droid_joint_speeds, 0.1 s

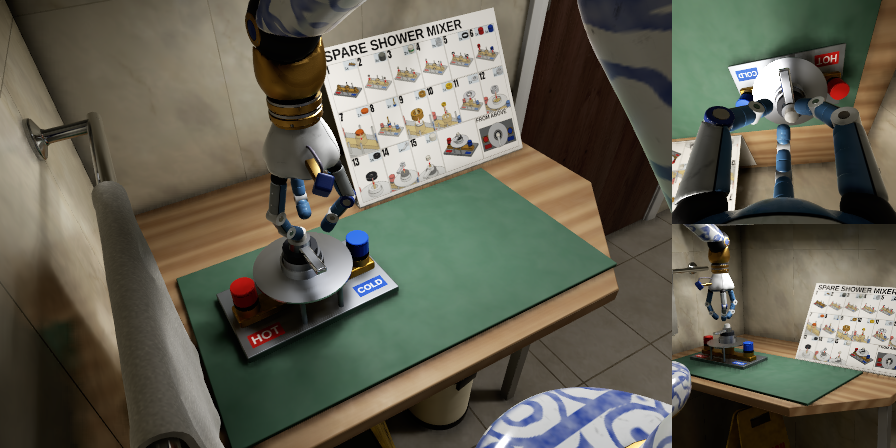R joints -33 29 -25 95 14 58 -47, 528 119 177, 1 0 -100, 64 77 1, 30, tips 0 -23 146, 20 11 146, -21 11 146. Torso joints 526. Camera 76 300 566, 69 -34 -64, -48 -87 -6

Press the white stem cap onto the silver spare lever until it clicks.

[-0.19, -0.57, -0.05, 0.78, -0.22, -0.26, 0.13, 0.60, 0.000, -0.036, -0.004, 0.031, 0.025, -0.005, -0.030, 0.017, 0.000, 0.000]
